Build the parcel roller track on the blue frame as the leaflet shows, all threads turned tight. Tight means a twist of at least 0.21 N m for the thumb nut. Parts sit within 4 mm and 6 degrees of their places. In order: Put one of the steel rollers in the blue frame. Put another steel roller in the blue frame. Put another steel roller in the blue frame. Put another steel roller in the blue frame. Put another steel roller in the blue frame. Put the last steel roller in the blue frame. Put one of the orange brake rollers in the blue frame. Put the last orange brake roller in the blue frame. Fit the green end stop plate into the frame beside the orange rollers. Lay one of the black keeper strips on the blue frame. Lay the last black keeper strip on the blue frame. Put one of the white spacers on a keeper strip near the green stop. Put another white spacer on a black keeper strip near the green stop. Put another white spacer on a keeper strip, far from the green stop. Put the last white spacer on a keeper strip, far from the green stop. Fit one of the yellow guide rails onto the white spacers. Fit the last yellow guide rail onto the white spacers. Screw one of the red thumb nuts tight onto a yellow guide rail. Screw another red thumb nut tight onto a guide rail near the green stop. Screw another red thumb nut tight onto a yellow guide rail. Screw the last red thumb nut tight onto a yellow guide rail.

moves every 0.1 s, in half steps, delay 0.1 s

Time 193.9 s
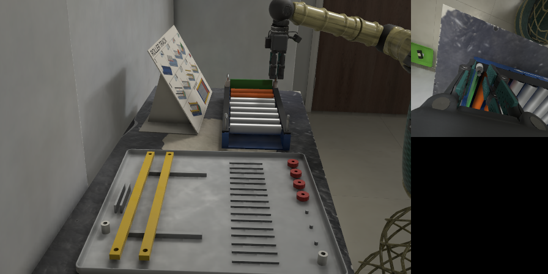C524 R566615652499600499495499400026e678590683

R496460418
R494480396
R495494388
R495498385
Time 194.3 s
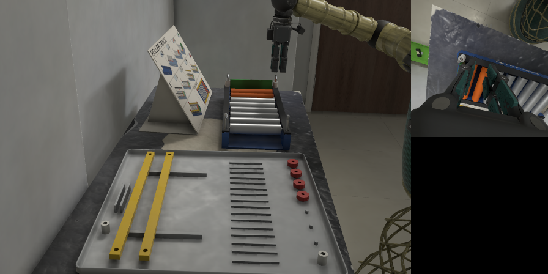C524 R565606636499600500495500400026e669586685

R495500388
R494502389
R494502389
R493500386
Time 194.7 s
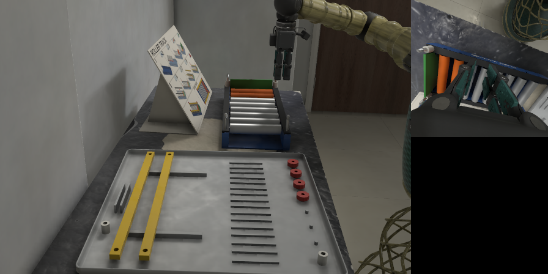C524 R564606612500600500495500400026e655578685

R495500385
R495500385e400450482
R493500386e394450475
R495500385e389452469
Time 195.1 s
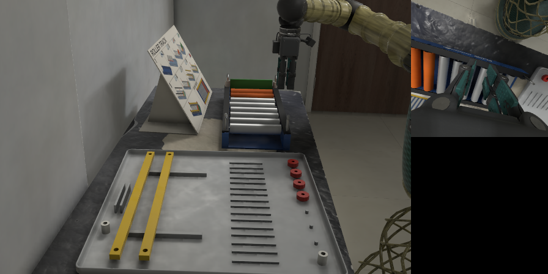C524 R564606587500600500495500400026e634567683

R493498386499500502500
R493500386
R493500386
R493500386e385452434
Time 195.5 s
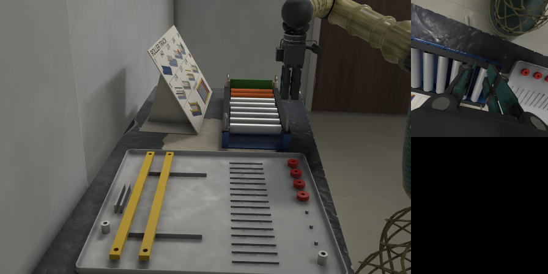C524 R563606562500600501495501400026e609555673

R493500384e383456423
R492500385e389456414
R493500386e397456410
R495500385e401460401
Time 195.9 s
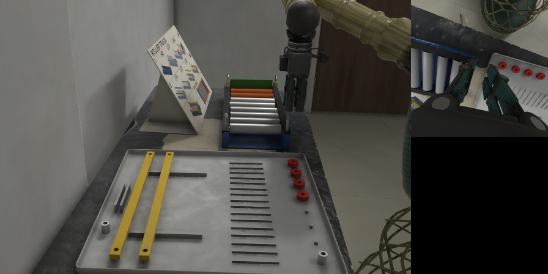C524 R562606538500600501495501400026e584544656

R495502385e408466396
R493502386e414470393
R492500385e421472391
R493500384e429474387
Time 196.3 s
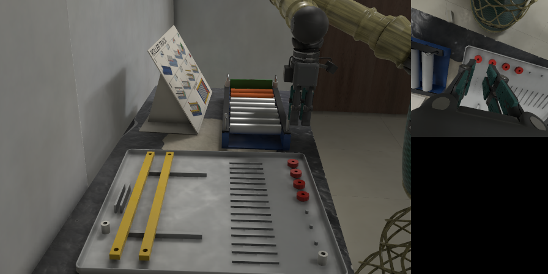C524 R561606513500600501495501400026e563536633

R495500385e437478385
R493500386e444482383
R492500385e450486385
R492500385e457490382
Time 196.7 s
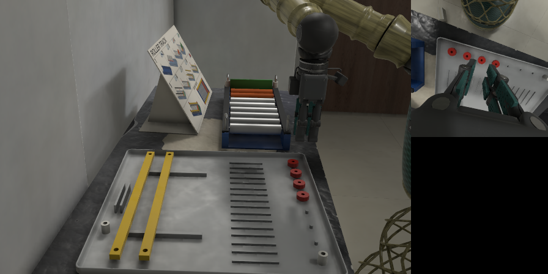C524 R561606489500600501495501400026e549530607

R493500384e463492384
R493502384e469494386
R492504385e475498385
R493506386e481502387
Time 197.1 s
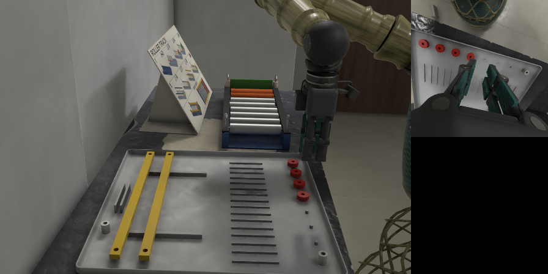C524 R560606464500600501495501400026e542528581

R493510386e484508389
R493516386e488512387
R493528391e492518393
R492540398e493526401
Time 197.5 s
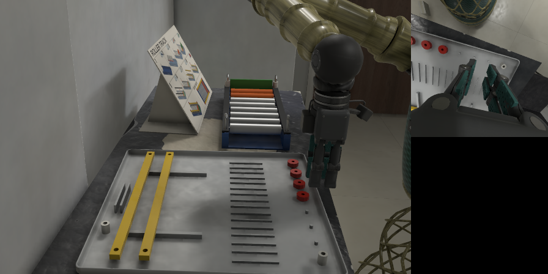C524 R559608439500600501495501400026e538529556

R494554416e494534414
R494562436e494536434
R496560465e494534461
R498552486e493528483
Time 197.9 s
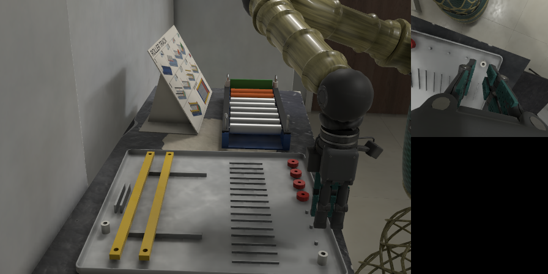C524 R558619421500600501495501400026e537536537

R497534498e495518494
R498518499
R498508499
hold
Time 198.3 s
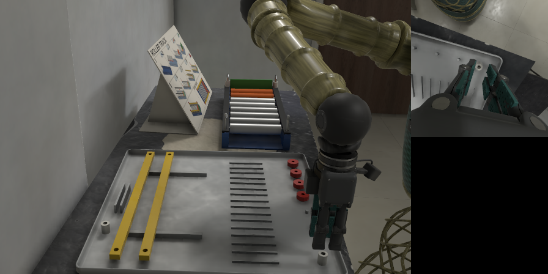C524 R558627419500600500495500400026e536540534

hold
hold
hold
R502506501500500500504
R503516502
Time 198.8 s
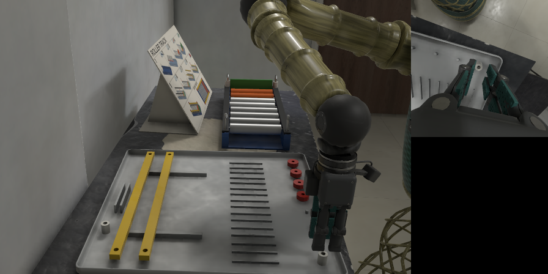C524 R558627419500600500495500400026e536540534

R503530502
R502540501e495522494
R500534500e496522492
R500520500e498512496
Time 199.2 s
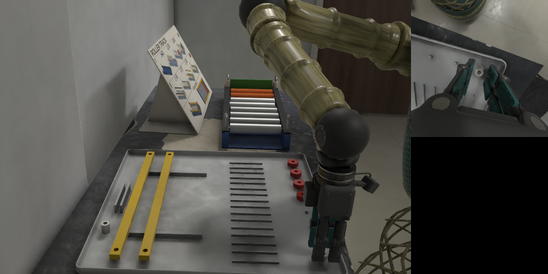C524 R559634420500600500495500400030e535543534

R502508501e500504497
Re500502500
hold
hold
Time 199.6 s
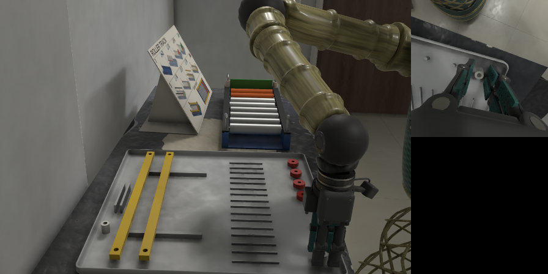C524 R559636420500600500495500400030e535544533

R500500500500500500470
R500500500
hold
hold
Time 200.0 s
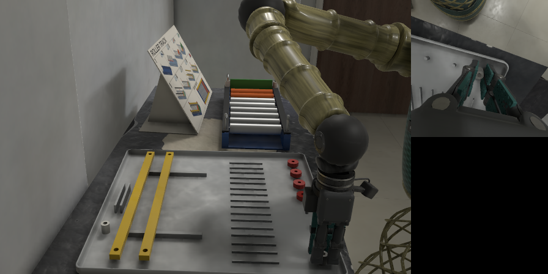C524 R559636420500600500495500400013e535545533

R500498500
R500492500
R500482500
R500462500e504482505
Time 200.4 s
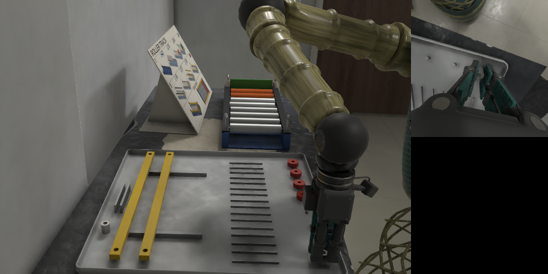C524 R558635420500600500495500400013e535544533

R500440503e506472512
R498422513e508460526
R494412528e509456539
R488414548e509458556
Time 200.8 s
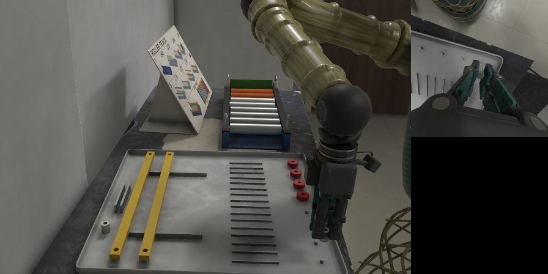C524 R558621422500600500495500400013e537538537

R482424566e508464575
R477438580e508472587
R475450588e508480595
R473464594e509488600
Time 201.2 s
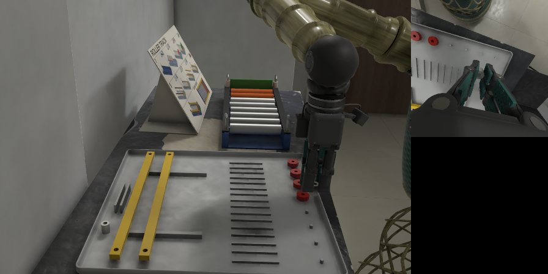C524 R553605437500600499495499400013e538530553

R473474599e512494603
R473480602e515500602
R473484602e519502603
R472490600e523506601
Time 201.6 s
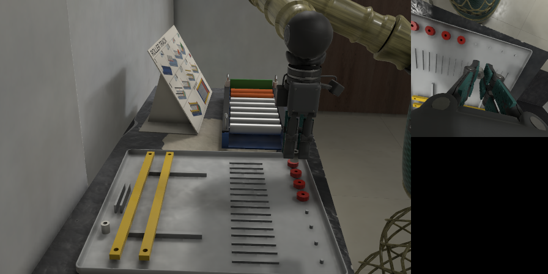C524 R547599458500600499495499400013e540528576

R470496602503498500500e524512599
R472498603e529514600
R472500603e533516598
R473502602e537518596
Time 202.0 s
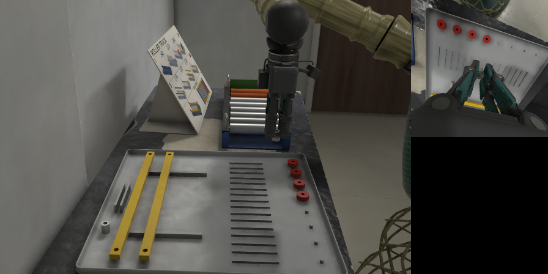C524 R541598481500600499496499400013e546530598

R470500602e541518594
R472500600e543520591
R472500600e545522585
R472500600e549522582
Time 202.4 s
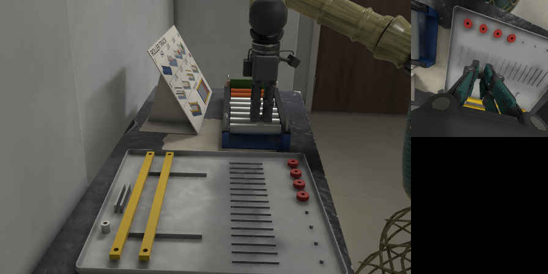C524 R534598503500600499496499400013e555535620

R473500602e553522580
R473500602e555522577
R472500600e554522569
R473500599e555524564
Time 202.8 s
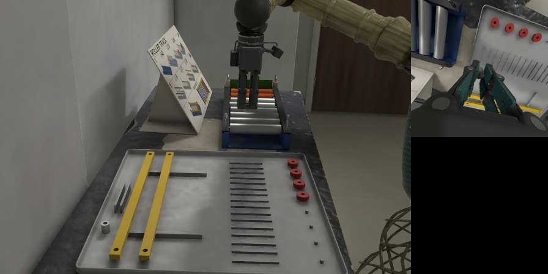C524 R528598526500600499496499400013e566540638

R473502599e554528562
R475512588
R478522571501498498500
R485530544
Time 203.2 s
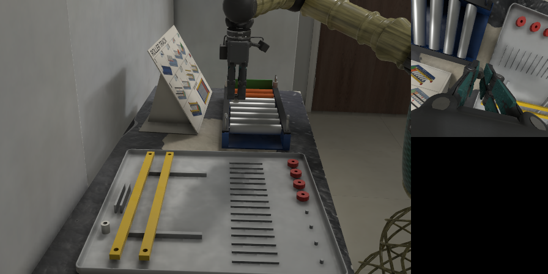C524 R522600546500600499496499400013e578546651

R493534520502500501500
R499528504
R501516498
hold
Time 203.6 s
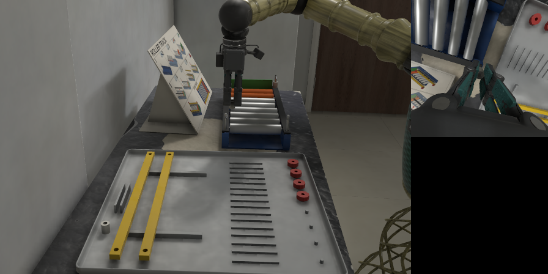C524 R520607551500600500497500400013e580549655

R500500500
hold
hold
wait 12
R492506501
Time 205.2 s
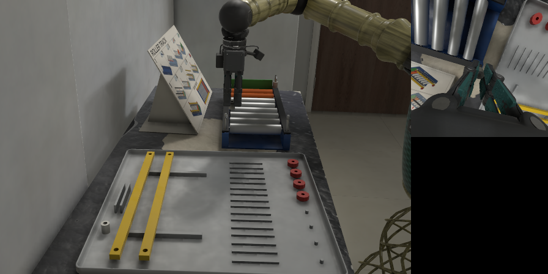C524 R520607551500600500497500400013e581549655

R484512505498500499500e494514498
R481518506
R484522505
R492522501
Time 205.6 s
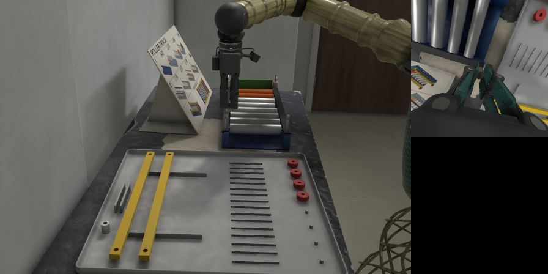C524 R517609552501600499497499400013e580551655

R497522498
R500522497
R500518500
hold
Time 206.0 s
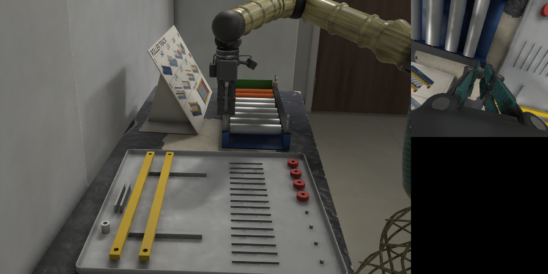C524 R516615552501600499497499400013e579553655

hold
R500504500
R501502498
hold
R504502498
hold
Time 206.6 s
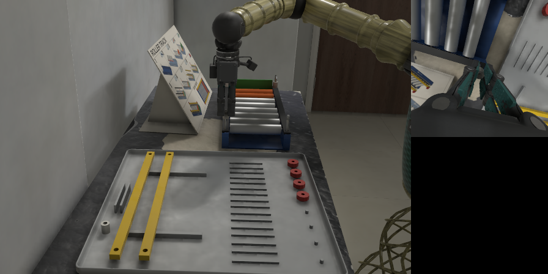C524 R516615552500600499497500400013e579553655

hold
R498502499
R496502499
R494502498
